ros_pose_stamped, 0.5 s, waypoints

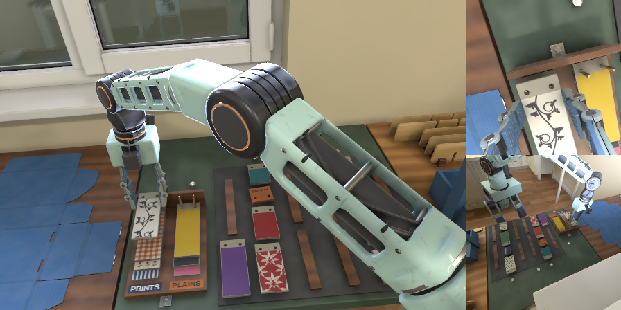R 647 260 95, 0 1 -100, -34 -94 -1, 55. Camera -15 298 703, 73 -28 -62, -40 -91 -5
pose: {position: {x: 0.6475, y: 0.2596, z: 0.0946}, orientation: {x: -0.985, y: 0.170, z: 0.002, w: 0.004}}
gripper: {position: 0.0548}

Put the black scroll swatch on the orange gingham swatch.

pose: {position: {x: 0.6474, y: 0.2594, z: 0.0882}, orientation: {x: -0.985, y: 0.170, z: 0.002, w: 0.004}}
gripper: {position: 0.0459}
